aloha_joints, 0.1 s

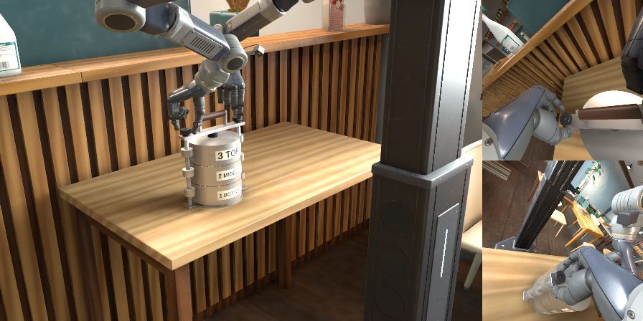R joints 6 74 -125 27 -31 91 43, 485 -93 220, -10 7 -99, -84 54 12, 20, tips 15 23 124, 15 71 126, 7 43 74, -10 40 66, -21 39 60. L joints 17 69 -119 91 25 -83 123, 489 83 221, 11 4 -99, -90 -43 -12, 19, tips 16 -23 124, 15 -71 126, 7 -43 74, -10 -40 66, -21 -40 60. Torso joints 799. Base. Camera -528 814 579, 70 -63 -34, -68 -74 -2
[0.299, 1.210, -2.077, 1.581, 0.440, -1.452, 2.140, 0.20, 0.016, -0.023, 0.124, 0.015, -0.071, 0.126, 0.007, -0.043, 0.074, -0.010, -0.040, 0.066, -0.021, -0.040, 0.060, 0.105, 1.298, -2.188, 0.474, -0.548, 1.585, 0.753, 0.20, 0.015, 0.023, 0.124, 0.015, 0.071, 0.126, 0.007, 0.043, 0.074, -0.010, 0.040, 0.066, -0.021, 0.039, 0.060, 0.799, 0.000, 0.000, 0.000]

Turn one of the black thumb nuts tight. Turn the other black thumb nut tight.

[0.260, 1.180, -2.044, 1.534, 0.460, -1.517, 2.177, 0.20, 0.015, -0.023, 0.124, 0.015, -0.071, 0.126, 0.007, -0.043, 0.074, -0.010, -0.040, 0.065, -0.022, -0.040, 0.059, 0.049, 1.282, -2.198, 0.409, -0.570, 1.637, 0.691, 0.21, 0.015, 0.022, 0.124, 0.016, 0.071, 0.126, 0.007, 0.043, 0.073, -0.010, 0.040, 0.065, -0.021, 0.039, 0.060, 0.799, 0.000, 0.000, 0.000]
